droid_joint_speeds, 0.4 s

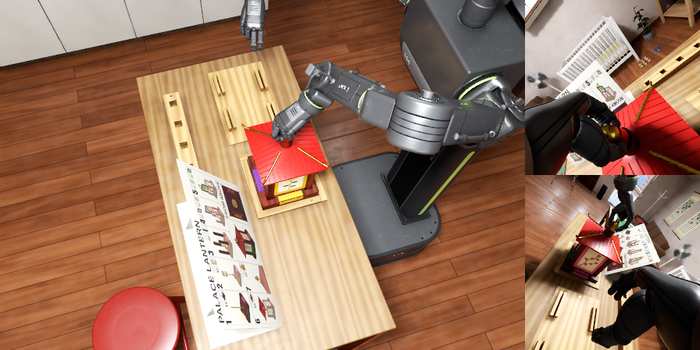R joints 117 74 -119 107 122 -57 -47, 463 -279 281, 0 1 -100, 36 93 0, 51, tips 13 8 105, 20 71 106, 5 71 105, -8 34 56, -18 33 50. L joints 126 13 -127 117 73 -63 114, 475 22 266, -1 2 -100, -99 -13 1, 22, tips 12 -21 104, 19 -55 105, 4 -57 105, -9 -36 47, -18 -35 43. Torso joints 784. Base. Camera 718 598 1296, -13 -42 -90, -96 28 1

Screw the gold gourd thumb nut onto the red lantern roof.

[0.00, 0.01, 0.00, 0.00, 0.00, 0.00, -0.01, 0.37, 0.000, 0.000, 0.000, 0.000, 0.000, 0.000, 0.000, 0.000, 0.000, 0.000, 0.000, 0.000, 0.000, 0.000, 0.000, -0.14, 0.55, -0.01, -0.05, 0.23, 1.09, -2.35, 0.91, 0.000, 0.000, 0.000, 0.000, 0.000, 0.000, 0.000, 0.000, 0.000, 0.000, 0.000, 0.000, 0.000, 0.000, 0.000, 0.001, 0.000, 0.000, 0.000]
